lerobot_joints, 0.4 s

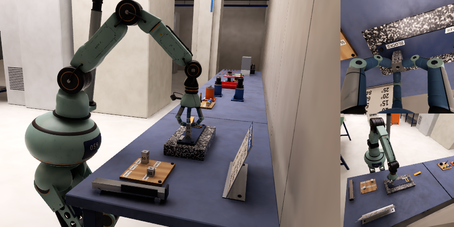R joints -12 27 100 -1 46 -33, 474 107 924, -2 1 -100, 70 71 -1, 25, tips 0 -22 132, 18 9 133, -17 9 133. Torso joints 266. Base. Camera 731 -1112 1298, -26 93 -25, 96 28 4
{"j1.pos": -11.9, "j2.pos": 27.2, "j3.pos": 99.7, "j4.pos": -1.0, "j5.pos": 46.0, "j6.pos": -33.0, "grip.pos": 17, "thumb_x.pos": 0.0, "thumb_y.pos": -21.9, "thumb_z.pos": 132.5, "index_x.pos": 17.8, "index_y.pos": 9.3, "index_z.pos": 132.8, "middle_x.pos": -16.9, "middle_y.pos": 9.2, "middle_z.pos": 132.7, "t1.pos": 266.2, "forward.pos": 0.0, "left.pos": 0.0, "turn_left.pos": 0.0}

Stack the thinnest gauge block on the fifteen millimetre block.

{"j1.pos": -11.9, "j2.pos": 27.5, "j3.pos": 99.8, "j4.pos": -1.1, "j5.pos": 45.6, "j6.pos": -32.9, "grip.pos": 7, "thumb_x.pos": 0.0, "thumb_y.pos": -17.8, "thumb_z.pos": 130.3, "index_x.pos": 14.6, "index_y.pos": 6.5, "index_z.pos": 130.8, "middle_x.pos": -14.8, "middle_y.pos": 6.3, "middle_z.pos": 130.5, "t1.pos": 266.2, "forward.pos": 0.0, "left.pos": 0.0, "turn_left.pos": 0.0}
